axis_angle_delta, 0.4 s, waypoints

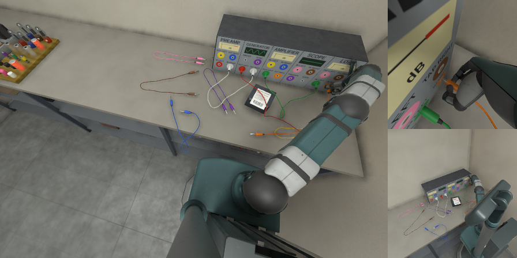R 723 -399 888, 36 41 -84, 7 -91 -41, 1, tips 21 35 106, 18 58 107, 7 45 63. Base. Camera -4 189 1558, 40 11 -91, 26 -96 0

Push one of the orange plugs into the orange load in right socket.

position: -0.3 0.0 -0.1; rotation: -0.16 -0.13 -0.98 0.5; gripper: 0.5; thumb: 0.0 -0.4 0.1; index: 0.0 0.3 0.0; middle: 0.0 0.0 0.0
base: 0.0 0.0 0.0
